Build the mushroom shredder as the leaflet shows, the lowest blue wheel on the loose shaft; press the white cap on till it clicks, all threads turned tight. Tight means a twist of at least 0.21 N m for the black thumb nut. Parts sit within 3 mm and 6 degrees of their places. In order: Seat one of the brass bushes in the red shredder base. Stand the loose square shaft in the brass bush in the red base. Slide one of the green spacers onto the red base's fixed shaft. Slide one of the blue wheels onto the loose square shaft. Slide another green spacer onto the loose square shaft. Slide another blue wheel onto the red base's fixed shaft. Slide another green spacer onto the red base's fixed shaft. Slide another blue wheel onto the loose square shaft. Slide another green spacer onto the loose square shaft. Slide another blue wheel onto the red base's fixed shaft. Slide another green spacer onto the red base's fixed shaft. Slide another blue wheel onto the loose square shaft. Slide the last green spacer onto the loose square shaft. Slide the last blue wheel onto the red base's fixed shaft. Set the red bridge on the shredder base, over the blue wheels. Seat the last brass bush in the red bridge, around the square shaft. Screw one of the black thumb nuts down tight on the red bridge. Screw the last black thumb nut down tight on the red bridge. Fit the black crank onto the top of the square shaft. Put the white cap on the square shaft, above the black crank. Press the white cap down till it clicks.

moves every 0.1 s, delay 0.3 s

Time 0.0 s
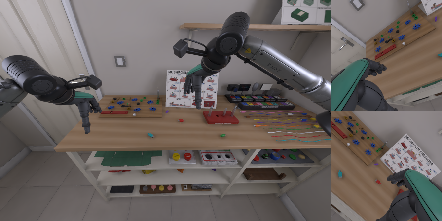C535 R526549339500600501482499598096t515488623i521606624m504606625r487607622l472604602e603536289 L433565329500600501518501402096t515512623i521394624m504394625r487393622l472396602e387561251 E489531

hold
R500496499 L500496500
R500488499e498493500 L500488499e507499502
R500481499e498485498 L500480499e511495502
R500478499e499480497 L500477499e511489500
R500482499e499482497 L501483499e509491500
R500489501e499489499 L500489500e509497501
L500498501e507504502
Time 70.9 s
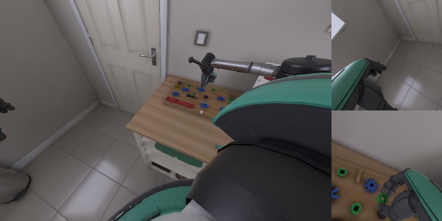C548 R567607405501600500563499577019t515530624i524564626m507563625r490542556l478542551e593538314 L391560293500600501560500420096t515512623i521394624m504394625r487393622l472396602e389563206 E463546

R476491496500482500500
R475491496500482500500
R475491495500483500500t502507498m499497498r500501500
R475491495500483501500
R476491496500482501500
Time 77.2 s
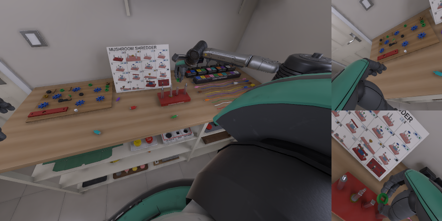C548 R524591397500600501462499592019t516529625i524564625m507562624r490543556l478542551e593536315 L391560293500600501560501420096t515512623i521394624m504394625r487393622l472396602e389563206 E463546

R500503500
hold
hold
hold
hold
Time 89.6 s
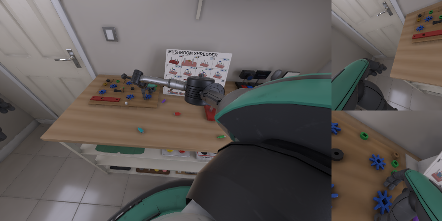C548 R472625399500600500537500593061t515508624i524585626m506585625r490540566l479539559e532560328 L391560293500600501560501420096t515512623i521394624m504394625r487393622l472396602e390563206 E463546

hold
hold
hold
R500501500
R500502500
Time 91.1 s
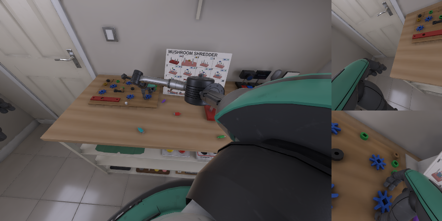C548 R472625399500600501537499593053t515513625i524582626m506581625r490540566l479539559e532560328 L391560293500600501560501420096t515512623i521394624m504394625r487393622l472396602e390563206 E463546

Rt500498500i500499500m500495500
Rt500502499i499498499m500498499
Rt500503499m500497499r500500498l500500499
R501500499t500505499i499498499l500500498
R501489499r500500497
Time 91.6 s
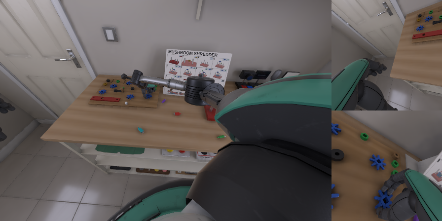C548 R472625399500600501537499593034t515521625i524570626m506570626r490540566l479539559e532560328 L391560293500600501560501420096t515512623i521394624m504394625r487393622l472396602e390563206 E463546

R502476500499502500500i500498500r500501498l500500498
R506465499499506500500
R511463498499511499500
R515467498500515499500
R517473497500517500500
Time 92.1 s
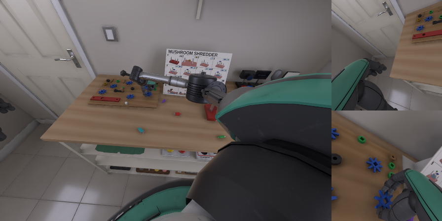C548 R473619398500600500539500592033t515521624i524568625m506569625r490541563l478539557e533558328 L391560293500600501560500420096t515512623i521394624m504394625r487393622l472396602e390563206 E463546

R518476497499517500500e505487504
R518477497499517500500e504483505
R518477498500517499500e503482504
R518477497500517499500e502483504
R518477497499517500500e502483504
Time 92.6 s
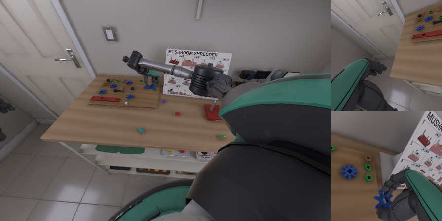C548 R481603397500600500564500577032t515521624i524568625m506570625r490541562l478539556e536551331 L391560293500600501560500420096t515512623i521394624m504394625r487393622l472396602e390563206 E463546

R517478497499517500500
R515481498500514500500
R511485498500511500500e501488502
R506491499
R502496500500502499500
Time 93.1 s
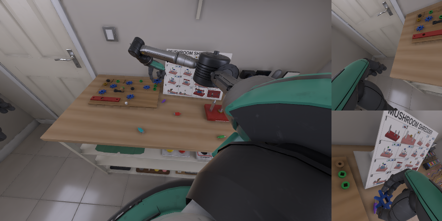C548 R491591396500600500585500553032t515521624i524568625m506570625r490541562l478539556e538543333 L391560293500600501560500420096t515512623i521394624m504394625r487393622l472396602e390563206 E463546

hold
hold
B501501497
B503503489
B505506476
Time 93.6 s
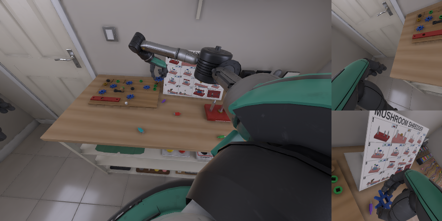C548 R493588395500600500589500546032t515521624i524568625m506570625r490541562l478539556e539539333 L391560293500600501560501420096t515512623i521394624m504394625r487393622l472396602e390563206 E463546

B508509464
B512511453
B515513444
B516515435
B517517429
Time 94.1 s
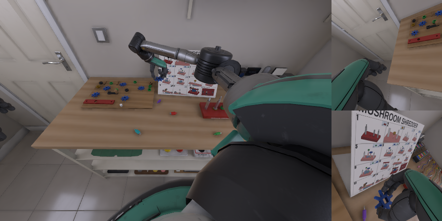C548 R493588396500600500589500546032t515521624i524568625m506570625r490541562l478539556e537540334 L391560293500600501560501420096t515512623i521394624m504394625r487393622l472396602e390563204 E463546

B518518425
B519518424
B519518425
B518517427
B517516431
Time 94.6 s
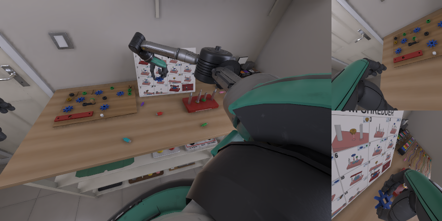C548 R493588395500600500589500546032t515521624i524568625m506570625r490541562l478539556e537540334 L391560293500600501560501420096t515512623i521394624m504394625r487393622l472396602e391563203 E463546

B516514438
B513513447
B510510457
B507508468
B505505481
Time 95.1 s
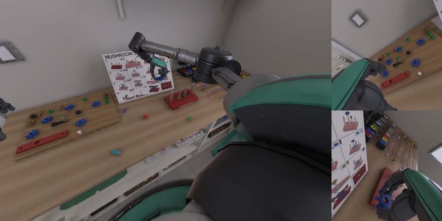C548 R493588395500600500589500546032t515521624i524568625m506570625r490541562l478539556e538540334 L391560293500600500560500420096t515512623i521394624m504394625r487393622l472396602e391563204 E463546

hold
hold
hold
hold
hold
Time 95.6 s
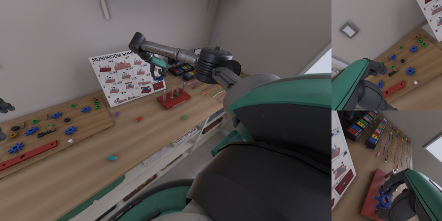C548 R493588395500600500589500546032t515521624i524568625m506570625r490541562l478539556e539540333 L391560293500600500560500420096t515512623i521394624m504394625r487393622l472396602e390563206 E463546

hold
R504500499500504500500
R509501499500508500500
R514502498500512500500e502495501
R517502497500515500500
R518501498500516500500
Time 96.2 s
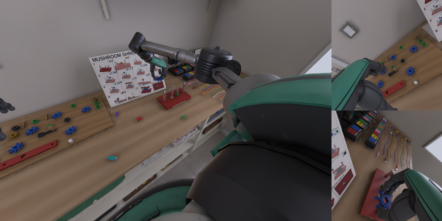C548 R494588395500600500590500544032t515521624i524568625m506570625r490541562l478539556e539540333 L391560293500600501560500420096t515512623i521394624m504394625r487393622l472396602e390563206 E463546

R518502497500516500500e504495501
R517501497500516500500e504492501
R518499498500517500500e503491501
R518498498499517500500e502490500
R518497498499516500500e503489500
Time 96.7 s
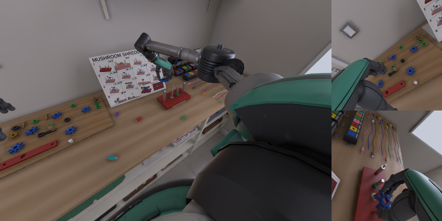C548 R502589394500600500598500519032t515521624i524568625m506570625r490541562l478539556e541538334 L391560293500600501560501420096t515512623i521394624m504394625r487393622l472396602e390563206 E463546

R517498498500515500500e504490500
R515502498500514500500e503493500
R511508498500510500500e502495500
R506514499500506500500e499500500
R503510500
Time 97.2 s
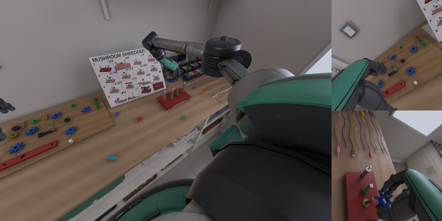C548 R512589393500600500599500488032t515521624i524568625m506570625r490541562l478539556e543533334 L391560293500600501560500420096t515512623i521394624m504394625r487393622l472396602e390563206 E463546

R501504500
hold
hold
hold
hold
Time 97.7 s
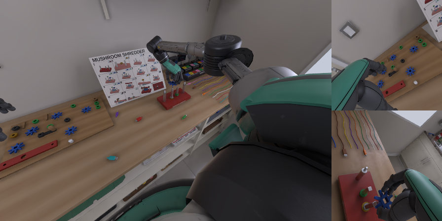C548 R515594392500600500597500478032t515521624i524568625m506570625r490541562l478539556e543532334 L391561293500600501560501420096t515512623i521394624m504394625r487393622l472396602e390563206 E463546

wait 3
R501501500500499500500
R501503501500498500500
R501506501
R500510501500499500500
R500514500
R500516500
R499516500
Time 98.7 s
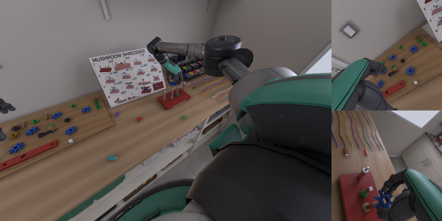C548 R516595393500600500598500480032t515521624i524568625m506570625r490541562l478539556e543533334 L391561293500600501560501420096t515512623i521394624m504394625r487393622l472396602e390563206 E463546

R499514500
R500511499
R501508500
hold
hold
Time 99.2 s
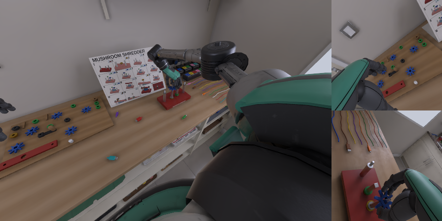C548 R515604393500600500598500480032t515521624i524568625m506570625r490541562l478539556e541536334 L391561293500600501560501420096t515512623i521394624m504394625r487393622l472396602e390563206 E463546

hold
R500505499
R499510499
R499515500
R499517500
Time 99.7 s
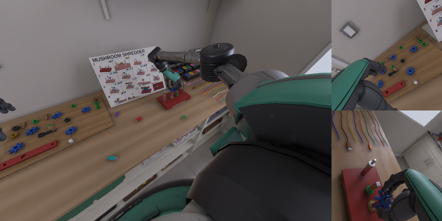C548 R516606393500600500598500480032t515521624i524568625m506570625r490541562l478539556e541537334 L391561293500600501560501420096t515512623i521394624m504394625r487393622l472396602e390563206 E463546

R500519500
R500519500
R500517500
R500514500
R500507500
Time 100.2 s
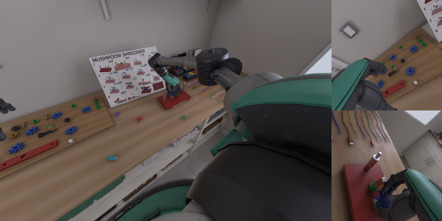C548 R515614393500600500598500480032t515521624i524568625m506570625r490541562l478539556e539541333 L391561293500600501560501420096t515512623i521394624m504394625r487393622l472396602e390563206 E463546

R500502499
hold
hold
Rt499502500r500500499
Rt500501500m500499500r500500499
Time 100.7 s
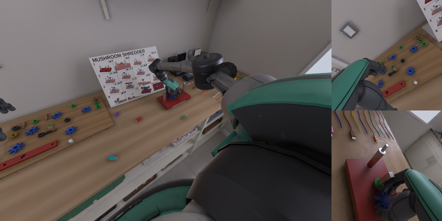C548 R515620392500600500598500480032t515521624i524568625m506570625r490541562l478539556e537544333 L391561293500600501560501420096t515512623i521394624m504394625r487393622l472396602e390563206 E463546

Rt500499500i500501500m500501500r500500501
Rt500499500i500502500m500502500r500500501
Rt500498500i500503500m500502500
Rt500497500i500503500m500503500
Rt500494500i500508500m500507500l500500501
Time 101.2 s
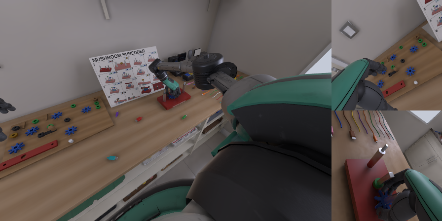C548 R515620392500600500598500480034t515520624i524568625m506570625r490541562l478539556e537544333 L391561293500600501560501420096t515512623i521394624m504394625r487393622l472396602e390563206 E463546

Rt500490500i500516500m500514500r500500502l500500502
Rt500490500i499519500m500516499
Rt500494500i499516499m500508500r500500502l501500502
Ri500504500m500501500
Ri500497500r500499501
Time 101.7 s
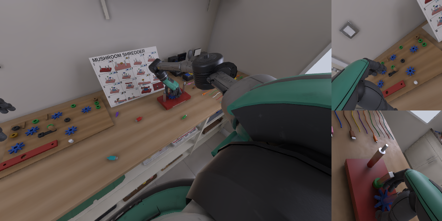C548 R515620392500600500598500480054t515512625i524581625m506582626r490541564l478539558e537544333 L391561293500600501560501420096t515512623i521394624m504394625r487393622l472396602e390563206 E463546

R500498500i500495501
R500487500
R500475500
R501463500
R501455500
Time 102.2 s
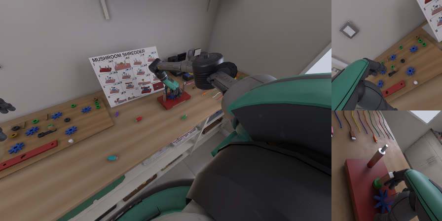C548 R515619392500600500598500480063t515508624i523587625m506586625r490540566l479539559e537544333 L391561293500600501560500420096t515512623i521394624m504394625r487393622l472396602e390563206 E463546

R503452501500499500500
R507454503500498499500
R519465510500495499500
R531477516500492500500
R533487517500491500500
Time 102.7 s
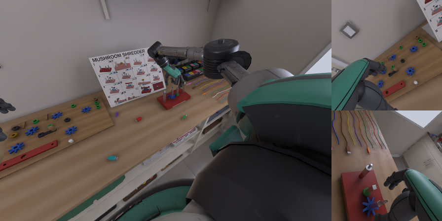C548 R516597393500600500598500481063t515508624i523586626m506586625r490540566l479539559e543535334 L391561293500600501560501420096t515512623i521394624m504394625r487393622l472396602e390563206 E463546

R527492514500493500500
R515496508500496500500
hold
hold
hold
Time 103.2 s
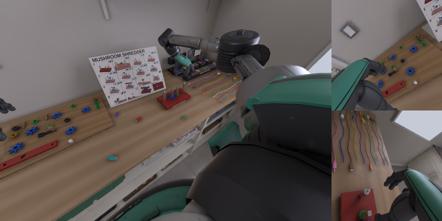C548 R530587400500600500600500494063t515508624i523586626m506586625r490540566l479539559e552529333 L391560293500600501560501420096t515512623i521394624m504394625r487393622l472396602e389563206 E463546

B500500501
B500504508
B499512523
B499521539
B498527552
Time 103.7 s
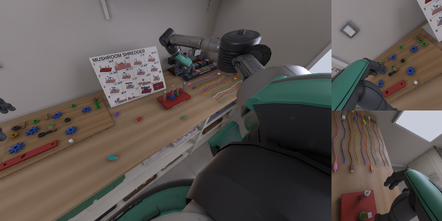C548 R530587401500600500600500495063t515508624i523586626m506586625r490540566l479539559e553529333 L391561293500600501560501420096t515512623i521394624m504394625r487393622l472396602e389563206 E463546

B498532562
B497536568
B497536569
B497534567
B497531560
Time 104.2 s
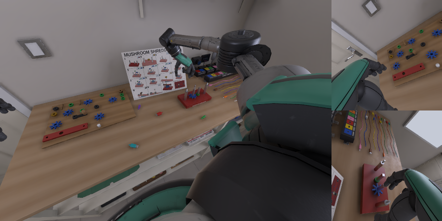C548 R530587400500600500600500495063t515508624i523586626m506586625r490540566l479539559e558529333 L391561293500600500560500420096t515512623i521394624m504394625r487393622l472396602e391563210 E463546

B498526550
B499519536
B499510521
B500504510
B504505514
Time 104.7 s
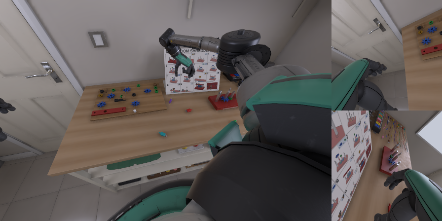C548 R530587401501600500600499494063t515508624i523586626m506586625r490540566l479539559e556529334 L391561293500600501560501420096t515512623i521394624m504394625r487393622l472396602e391563209 E463546

B508512528
B511519543
B514524555
B516528564
B516530569
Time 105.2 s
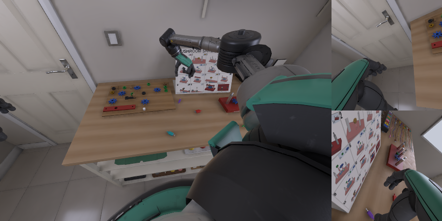C548 R530588400499600500600501494063t515508624i523586626m506586625r490540566l479539559e554529332 L391560293499600500560501420096t515512623i521394624m504394625r487393622l472396602e388563207 E463546

B516530569
B515528565
B514524558
B511519547
B508514533
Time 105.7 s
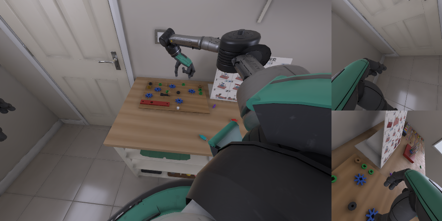C548 R530587400500600500600500494063t515508624i523586626m506586625r490540566l479539559e558529332 L391561293500600501560500420096t515512623i521394624m504394625r487393622l472396602e391563209 E463546

B504507517
hold
hold
hold
hold
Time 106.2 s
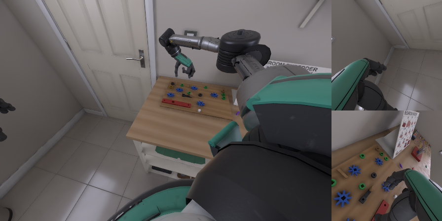C548 R531587401501600500600499494063t515508624i523586626m506586625r490540566l479539559e554529334 L391561293501600501560500420096t515512623i521394624m504394625r487393622l472396602e391563206 E463546

hold
hold
hold
hold
hold
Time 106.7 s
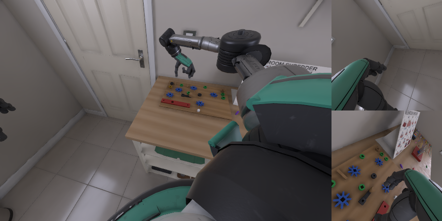C548 R530587401500600500600500494063t515508624i523586626m506586625r490540566l479539559e554529333 L391561293500600501560500420096t515512623i521394624m504394625r487393622l472396602e390563206 E463546

R501502501i501501500
R507512503500498500500t500505500i501495500m500494500
R514524506500496500500t500510500i500490500m500489500
R522535510500495500500t500504500i500494500m500497500
R526542513500494501500t500503500i500500499m500499500r500501499l500500499
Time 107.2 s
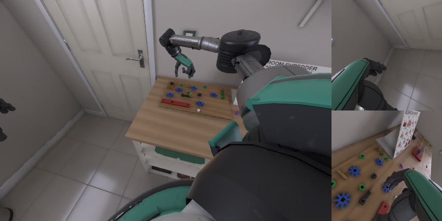C548 R531588401500600500600500495062t515508624i524586626m506586625r490540566l479539559e553529333 L391561293500600501560501420096t515512623i521394624m504394625r487393622l472396602e389563206 E463546

R528544514501494501500i500497500m500497500r500500501l500500501
R525542512501494500500t500503500i500496500r500500501l500500501
R516536507i500498500m500499500r499500500l500500501
R506528503501498500500t500504500i500498500m500499500r500500498l500500498
R501516501t500501500r500500499l500500499
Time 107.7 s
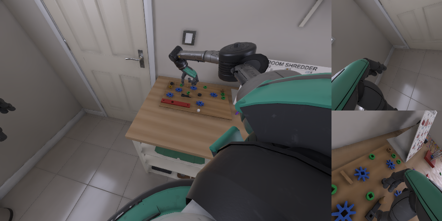C548 R543609407500600500600500505047t515515625i524578626m506577626r490540566l479539559e556536333 L391561293500600501560501420096t515512623i521394624m504394625r487393622l472396602e389563206 E463546

Rt500502500i500497500m500497500r500500499l500500499
R500499500500500500500t500500499i500499500m500499500r500500501l500500501
Rt500500499i500501500
Rt500499500i500501500
hold
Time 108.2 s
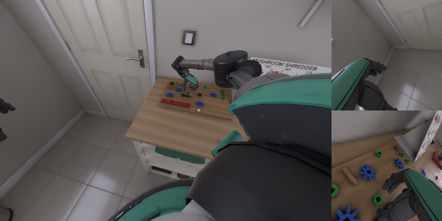C548 R546619408500600500600500508040t515519625i524574626m506575625r490540565l478539559e554542333 L391561293500600501560501420096t515512623i521394624m504394625r487393622l472396602e390563206 E463546

R500500500
R500501500
R501503500
R501504501
R501505501
R501505500
R501505500
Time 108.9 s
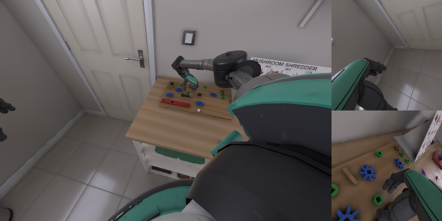C548 R547620408500600500600500508042t515518624i524575626m506575625r490540566l478539559e554542333 L391561293500600501560501420096t515512623i521394624m504394625r487393622l472396602e390563206 E463546

R501505501
R500505500
R500505500
R500505500
R500505500
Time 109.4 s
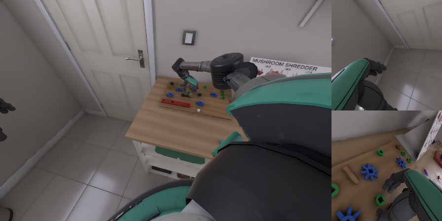C548 R547623409500600500600500508042t515518624i524575626m506575625r490540566l478539559e552544333 L391561293500600501560501420096t515512623i521394624m504394625r487393622l472396602e390563206 E463546

R500504500
R500504500
R500505499
R500505499
R500500500
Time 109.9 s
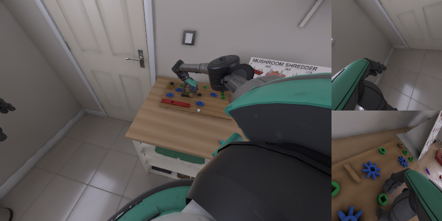C548 R547625409500600500600500508042t515518624i524575626m506575625r490540566l478539559e551546332 L391561293500600501560501420096t515512623i521394624m504394625r487393622l472396602e390563206 E463546

Rm500501500
hold
hold
hold
hold
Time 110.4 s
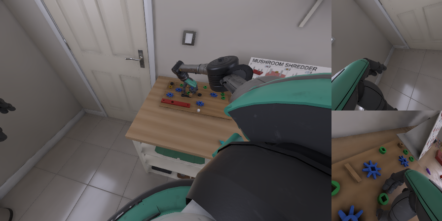C548 R547626409500600500600500508042t515518624i524575625m506575625r490540566l478539560e550546332 L391561293500600501560501420096t515512623i521394624m504394625r487393622l472396602e390563206 E463546

Rt500504500i500496500m500496500
R500500499t500510500i500490500m500491500
Rt500512500i500488500m500488500
Rt500511500i500488500m500488500
Rt500504500i500494500m500495500
R499500500t500501499i499498499m500500499
Rt501506498i499497499m500499499r500500499l501500499
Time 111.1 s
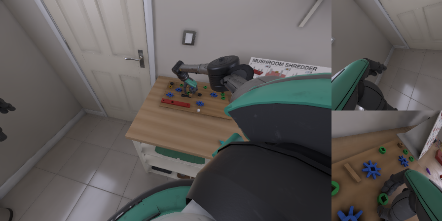C548 R547626408500600500600500508025t515526624i524567626m506567625r490540566l478539560e551546332 L391561293500600501560501420096t515512623i521394624m504394625r487393622l472396602e390563206 E463546

Rt501510497i499496498m500497498r500500497l501500497
hold
Ri499494498m500496499r500500497l501500497
Rr500500497l501500498
Rl501500498
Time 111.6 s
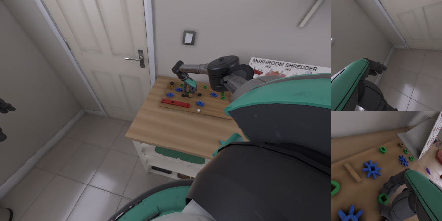C548 R547626408500600500600500508020t515529624i524564626m506563625r490540565l479539558e551546332 L391561293500600501560501420096t515512623i521394624m504394625r487393622l472396602e390563206 E463546

Rr500500497l500500498
R500495500
R500482500r500501497l500500498
R500467499500501500500
R498455496500505500500
